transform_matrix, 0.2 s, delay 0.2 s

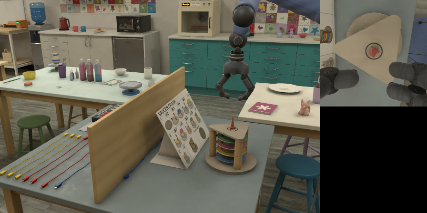R 555 -64 322, 0 0 -100, -100 -1 0, 36, tips 0 -30 159, 15 28 160, -15 28 160. Base. Camera 312 1338 786, 37 -86 -34, -92 -39 -2
matrix: 0.006 -1.000 0.004 0.555 -1.000 -0.006 0.000 -0.064 0.000 -0.004 -1.000 0.322; gripper: 0.036; thumb: 0.000 -0.030 0.159; index: 0.015 0.028 0.160; middle: -0.015 0.028 0.160
base: 0.000 0.000 0.000

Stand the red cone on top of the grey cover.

matrix: 0.005 -1.000 0.000 0.555 -1.000 -0.005 -0.002 -0.064 0.002 0.000 -1.000 0.325; thumb: 0.000 -0.030 0.158; index: 0.015 0.029 0.160; middle: -0.015 0.029 0.160
